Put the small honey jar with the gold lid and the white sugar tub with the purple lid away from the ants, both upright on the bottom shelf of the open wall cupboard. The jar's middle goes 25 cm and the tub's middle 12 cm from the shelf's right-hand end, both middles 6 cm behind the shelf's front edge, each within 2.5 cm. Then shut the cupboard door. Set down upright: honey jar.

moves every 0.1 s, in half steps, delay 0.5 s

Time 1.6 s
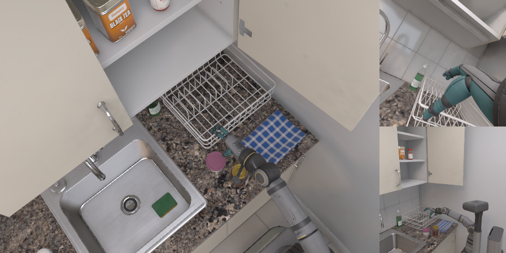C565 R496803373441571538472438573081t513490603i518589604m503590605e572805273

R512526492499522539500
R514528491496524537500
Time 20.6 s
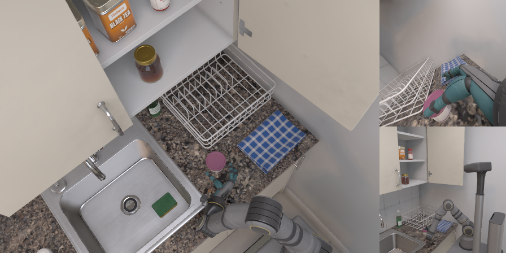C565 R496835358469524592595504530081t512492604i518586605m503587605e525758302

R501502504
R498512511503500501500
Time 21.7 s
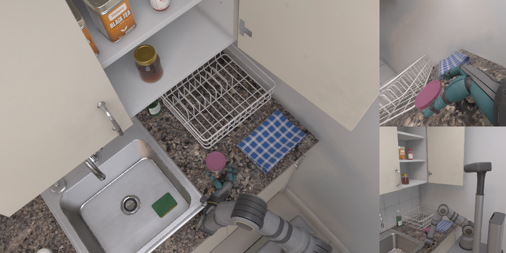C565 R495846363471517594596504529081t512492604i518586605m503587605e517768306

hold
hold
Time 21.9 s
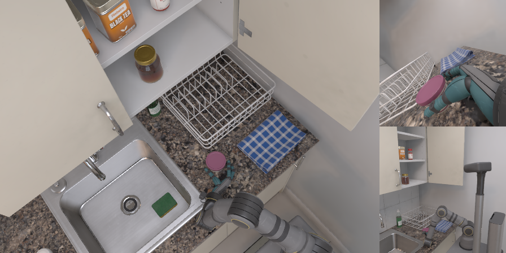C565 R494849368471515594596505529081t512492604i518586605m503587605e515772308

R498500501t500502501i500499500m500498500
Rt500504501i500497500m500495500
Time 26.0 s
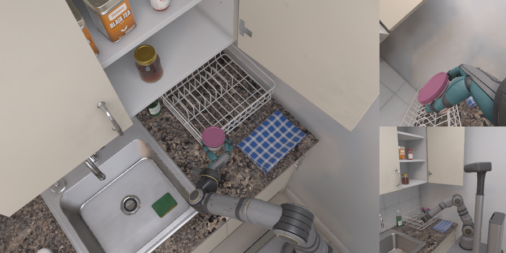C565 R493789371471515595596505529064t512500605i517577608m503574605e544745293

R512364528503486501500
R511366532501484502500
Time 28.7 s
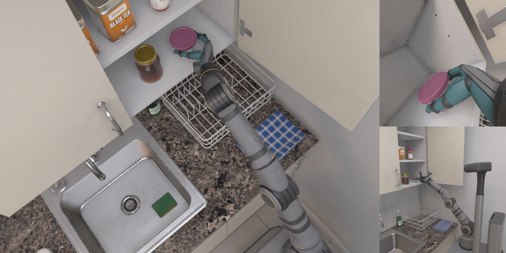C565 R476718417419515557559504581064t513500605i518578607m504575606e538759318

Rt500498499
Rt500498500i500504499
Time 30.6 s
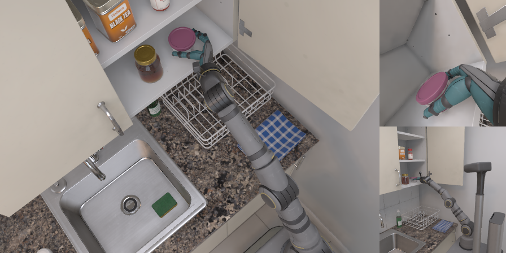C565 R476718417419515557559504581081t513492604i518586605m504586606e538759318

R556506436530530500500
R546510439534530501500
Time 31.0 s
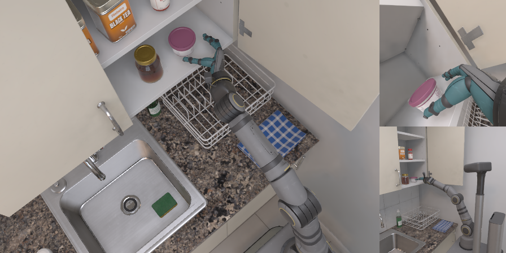C565 R486717409422510562562500578081t513492604i518585605m504586606e548747304

R565540439546508498500
R572552440547498500500
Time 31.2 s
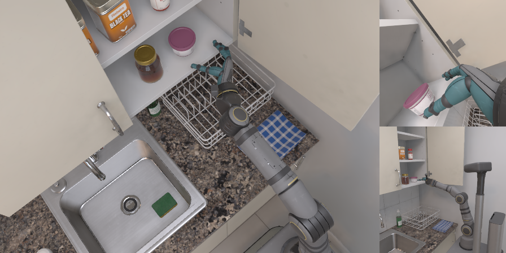C565 R490717405426506567567496574081t513492604i518585605m504586606e553743295

R578562445546488503500
R580568450544482504500
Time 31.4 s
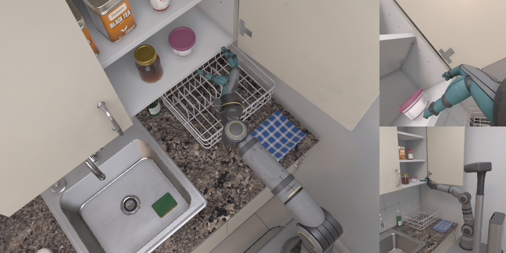C565 R496718398434497575575487565081t513492604i518585605m504586606e557742289

R581570459543480506500
R583568464543478508500
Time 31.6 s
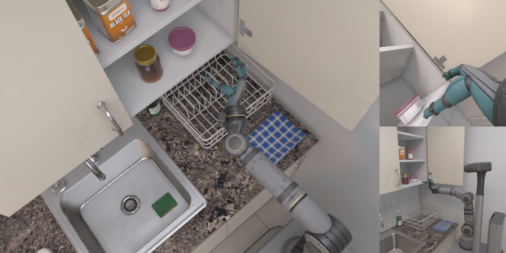C565 R500719394437489577577481560081t513492604i518585605m504586606e561741285

R584564472542478511500
R587558482541478513500
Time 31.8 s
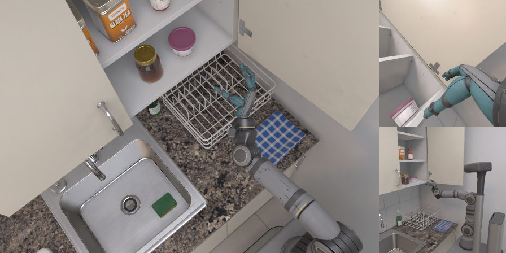C565 R509724387437476574577471556081t513492604i518585605m504586606e566741280

R593548499540480516500
R598534514541480519500
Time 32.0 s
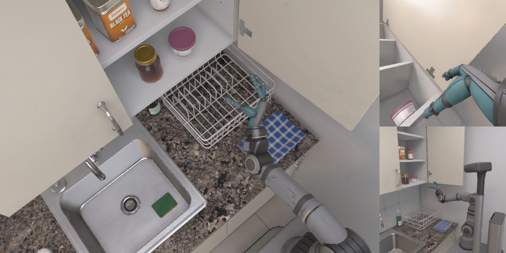C565 R516730382434466567575464556081t513492604i518585605m504586606e571741276

R599512528540482522500
R596488538538484523500
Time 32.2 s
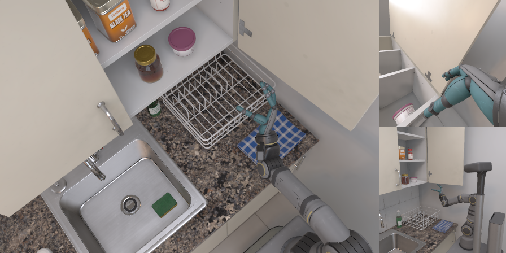C565 R523736378431456557572459556081t513492604i518585605m504586606e572741275

R575458533528488520500
R550436521520492514500
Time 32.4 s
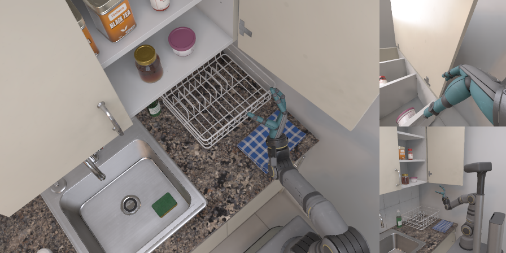C565 R531741376429447547570455556081t513492604i518585605m504586606e571741277

R524432506510496509500
R506442500
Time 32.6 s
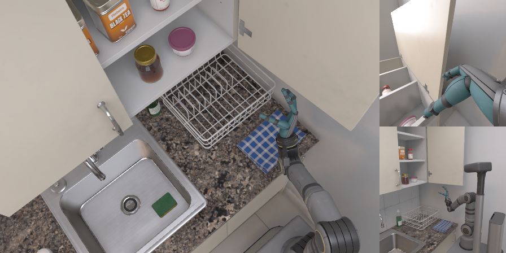C565 R540743377430438536570453554081t513492604i518585605m504586606e566741284

R500464500
R498482501
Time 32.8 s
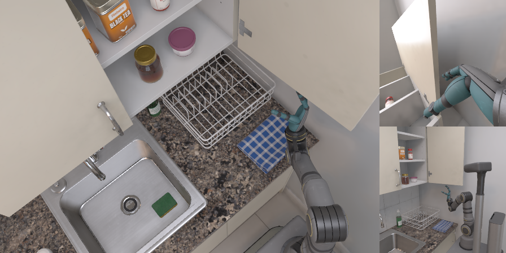C565 R548741380433430525570452553081t513492604i518585605m504586606e562742292

hold
hold
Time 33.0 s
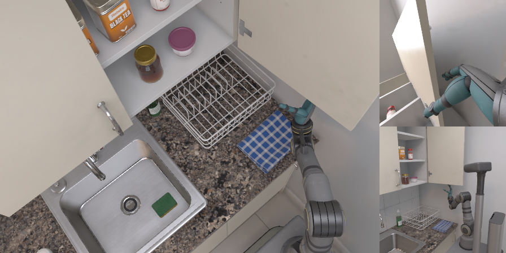C565 R552735382435426520571452552081t513492604i518585605m504586606e561742295

hold
R491502493
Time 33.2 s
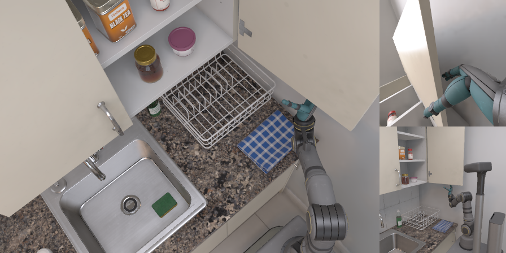C565 R553730381436426519571452552081t513492604i518585605m504586606e562742294

R479502482
R466500470
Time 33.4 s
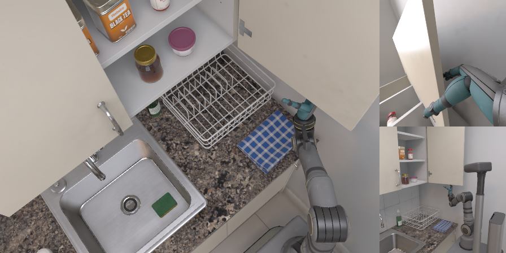C565 R553729381436425519571452552081t513492604i518585605m504586606e563742292

R457500462
R448500455501498497500
R437500448501496496500
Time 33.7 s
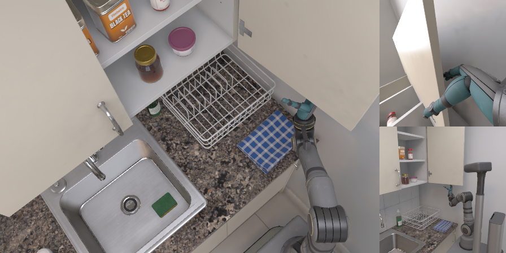C565 R553729381436425519571452552081t513492604i518585605m504586606e563742292

R423500445500496494500
R412500444500494494500
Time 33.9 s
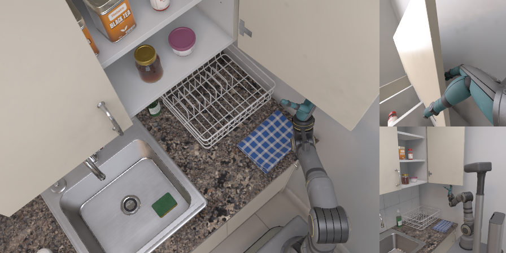C565 R551729380436425519571452552081t513492604i518585605m504586606e563741291

R400500451500492494500
R391500456499492492500i501499500
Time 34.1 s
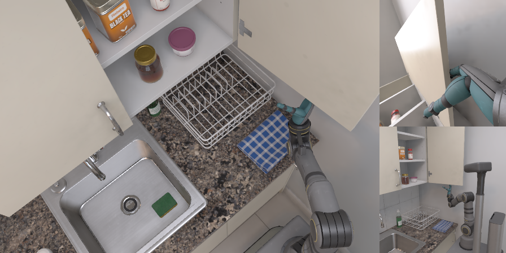C565 R548729377437425520572453552081t513492604i517587605m504586606e564741288

R384502467499492492500m499500500
R382502478499492492500i501500500
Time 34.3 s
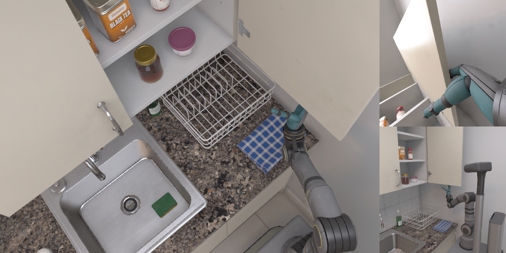C565 R544729374436426519571452552081t513492604i517587605m504586606e566741285

R380502492499492492500
R379500505499492492500i500503499m500499500
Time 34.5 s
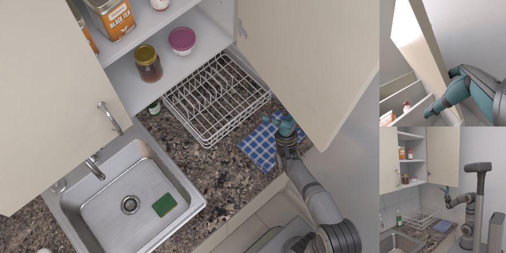C565 R538729369434427519569451553081t513492604i517587605m504586606e567741282

R381500517499492492500
R385502528499490492500
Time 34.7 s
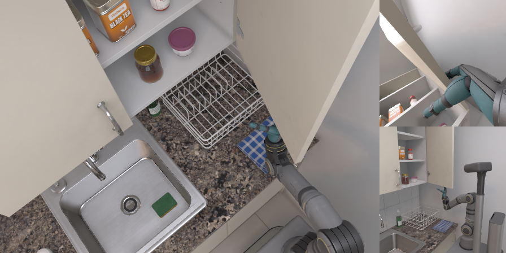C565 R526729363432428517567450555081t513492604i517586605m504587605e568741281

R394502538499492492500m500497500
R405502542499492492500
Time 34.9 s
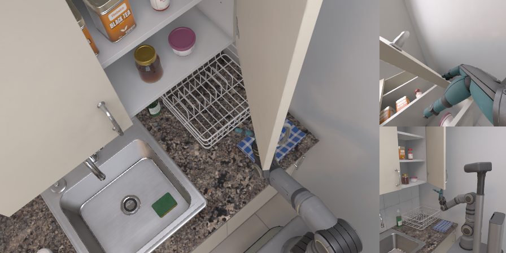C565 R516730361430430515564449557081t513492604i518584606m503588605e566741282

R421500545498494494500m500499500
R434500547498494494500
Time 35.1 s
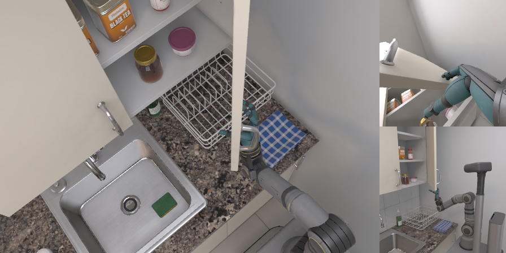C565 R508730360429431514562448558081t513492604i518584606m503588605e562741286

R450500543m500501500
R459500540499496496500
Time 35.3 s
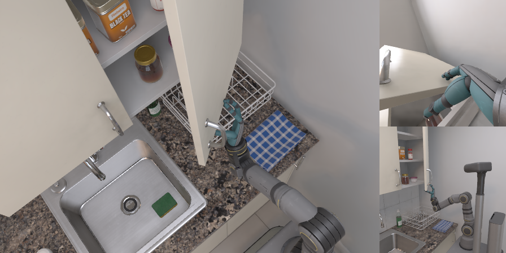C565 R495730362427433512559446560081t513492604i518584606m503588605e557742290

R471500532
R479500524
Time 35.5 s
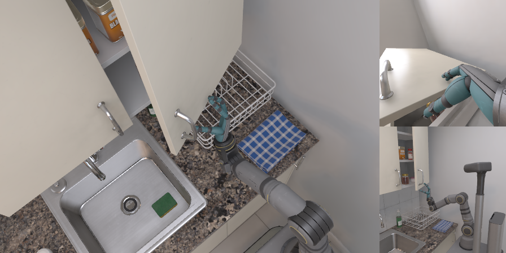C565 R486730366425435510556445561080t513492604i518584606m503586605e551743294

R488500515499500498500
hold
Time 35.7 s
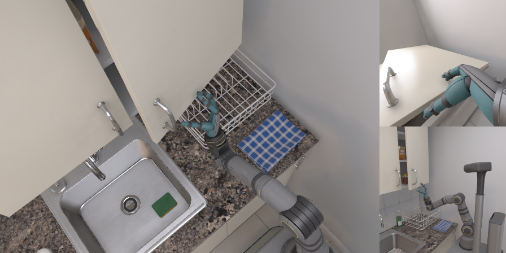C565 R479730370424436509554444563080t513492604i518584606m503586605e547745298

hold
hold
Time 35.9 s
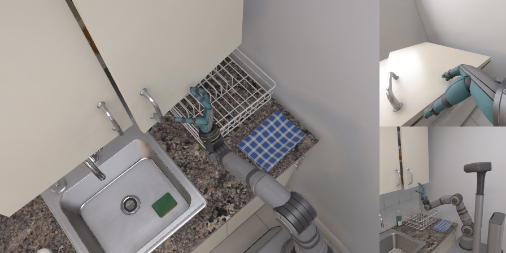C565 R475730373423437508553444563081t513492604i518584606m503586605e544747301

R511506490
R520514478
